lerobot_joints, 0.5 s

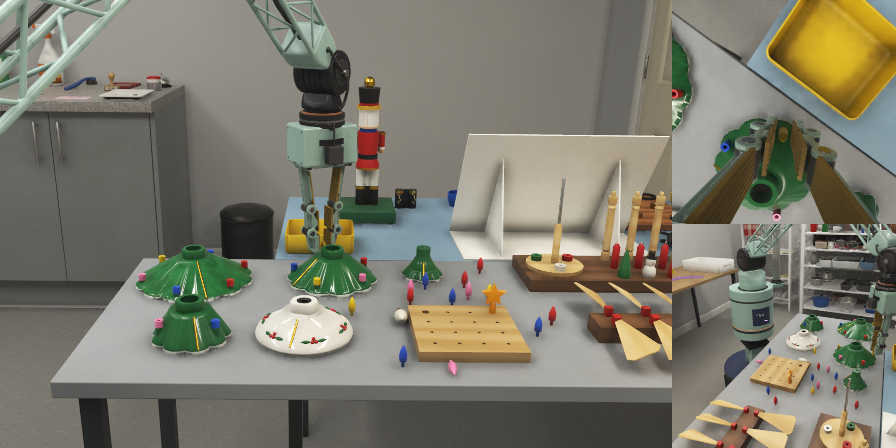R joints -8 50 82 0 48 -57, 931 119 58, 0 0 -100, 90 -43 0, 23. Torso joints 16. Base. Camera -134 -677 513, 78 55 -30, 58 -81 1
{"j1.pos": -7.5, "j2.pos": 50.1, "j3.pos": 81.6, "j4.pos": -0.1, "j5.pos": 48.2, "j6.pos": -56.7, "grip.pos": 13, "t1.pos": 15.5, "forward.pos": 0.0, "left.pos": 0.0, "turn_left.pos": 0.0}

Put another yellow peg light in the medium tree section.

{"j1.pos": -7.2, "j2.pos": 48.1, "j3.pos": 82.3, "j4.pos": -0.1, "j5.pos": 49.5, "j6.pos": -57.6, "grip.pos": 13, "t1.pos": 15.6, "forward.pos": 0.0, "left.pos": 0.0, "turn_left.pos": 0.0}
